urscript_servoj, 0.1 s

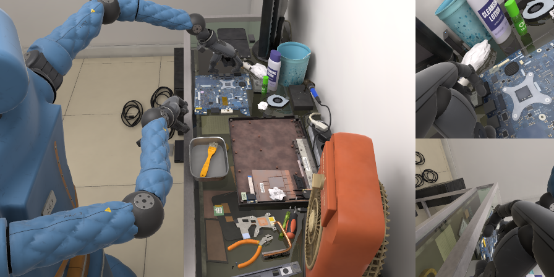R joints 85 -19 -93 74 37 -36 -1, 463 337 30, 57 31 -77, -24 95 20, 20, tips 17 21 108, 26 72 109, 6 44 75, -13 40 67. L joints -53 112 38 66 113 -32 -3, 613 615 15, 0 0 -100, -99 -14 0, 29, tips 17 -15 108, 27 -77 109, 6 -44 75, -13 -40 66. Torso joints 230. Camera 500 -556 823, 3 71 -70, 100 -5 0
servoj([1.4858, -0.3231, -1.6176, 1.2980, 0.6474, -0.6264, -0.0125]) # right
rq_move(202) # right
set_thumb([0.017, 0.021, 0.108]) # right
set_index([0.026, 0.072, 0.109]) # right
set_middle([0.006, 0.044, 0.075]) # right
set_ring([-0.013, 0.040, 0.067]) # right
servoj([-0.9295, 1.9616, 0.6684, 1.1606, 1.9662, -0.5532, -0.0441]) # left
rq_move(179) # left
set_thumb([0.017, -0.015, 0.108]) # left
set_index([0.027, -0.077, 0.109]) # left
set_middle([0.006, -0.044, 0.075]) # left
set_ring([-0.013, -0.040, 0.066]) # left
set_torso([0.230])

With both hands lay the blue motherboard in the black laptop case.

rq_move(201) # right
set_thumb([0.018, 0.021, 0.107]) # right
set_index([0.027, 0.072, 0.109]) # right
servoj([-0.9588, 1.9651, 0.6739, 1.1537, 1.9787, -0.5315, -0.0530]) # left
rq_move(180) # left
set_thumb([0.017, -0.015, 0.109]) # left
